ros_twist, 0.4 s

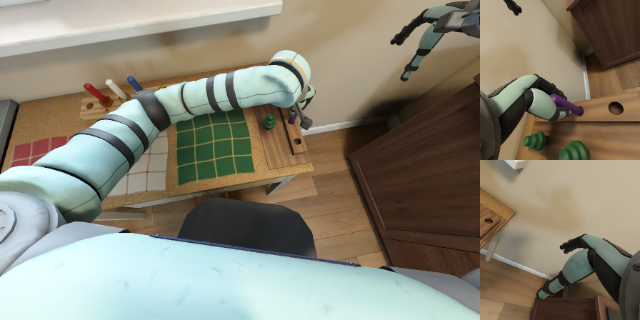R 520 -281 984, 0 0 -100, 100 0 0, 81, tips 13 -10 103, 18 89 104, 3 90 105. L 467 -105 843, 1 0 -100, -77 64 0, 12, tips 13 -26 105, 18 -52 106, 4 -50 105. Base. Head 7 59. Camera 166 7 1260, 31 7 -95, 12 -99 -3

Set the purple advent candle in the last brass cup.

right_twist: {linear: {x: 0.000, y: 0.000, z: 0.000}, angular: {x: 0.00, y: 0.00, z: 0.00}}
right_gripper: {position: 0.081}
right_thumb: {thumb_x: 0.000, thumb_y: 0.000, thumb_z: 0.000}
right_index: {index_x: 0.000, index_y: 0.000, index_z: 0.000}
right_middle: {middle_x: 0.000, middle_y: 0.000, middle_z: 0.000}
left_twist: {linear: {x: -0.001, y: 0.016, z: 0.128}, angular: {x: 0.00, y: 0.00, z: 0.00}}
left_gripper: {position: 0.000}
left_thumb: {thumb_x: 0.000, thumb_y: -0.004, thumb_z: -0.003}
left_index: {index_x: 0.000, index_y: 0.005, index_z: -0.003}
left_middle: {middle_x: 0.000, middle_y: 0.003, middle_z: -0.001}
cmd_vel: {linear: {x: 0.000, y: 0.000}, angular: {z: 0.000}}
head: {pan: 0.00, tilt: 0.00}
